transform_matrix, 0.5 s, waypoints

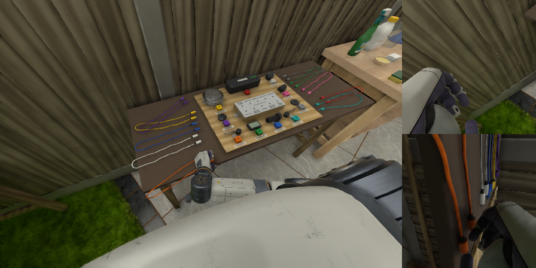R 386 -193 813, 18 -74 -65, 97 23 0, 10, tips 17 29 106, 18 64 107, 6 43 74, -10 40 66, -22 39 60. L 390 469 1137, 0 0 -100, -100 1 0, 10, tips 17 -29 107, 18 -65 108, 6 -43 74, -10 -40 66, -21 -40 59. Base. Head -22 55. Camera 117 -27 1474, 53 -22 -82, -38 -93 0
right matrix: -0.151 0.973 0.175 0.386 0.631 0.231 -0.740 -0.193 -0.761 -0.001 -0.649 0.813; gripper: 0.010; thumb: 0.017 0.029 0.106; index: 0.018 0.064 0.107; middle: 0.006 0.043 0.074; ring: -0.010 0.040 0.066; little: -0.022 0.039 0.060
left matrix: -0.006 -1.000 0.004 0.390 -1.000 0.006 0.002 0.469 -0.002 -0.004 -1.000 1.137; gripper: 0.010; thumb: 0.017 -0.029 0.107; index: 0.018 -0.065 0.108; middle: 0.006 -0.043 0.074; ring: -0.010 -0.040 0.066; little: -0.021 -0.040 0.059
base: 0.000 0.000 0.000
head: -0.387 0.959

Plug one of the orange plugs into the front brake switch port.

right matrix: -0.151 0.973 0.177 0.389 0.632 0.232 -0.739 -0.193 -0.760 0.000 -0.650 0.805; gripper: 0.009; middle: 0.006 0.043 0.075; little: -0.021 0.038 0.060
left matrix: -0.006 -1.000 0.004 0.391 -1.000 0.006 0.002 0.469 -0.002 -0.004 -1.000 1.137; index: 0.017 -0.064 0.108; middle: 0.006 -0.043 0.075; little: -0.021 -0.039 0.060
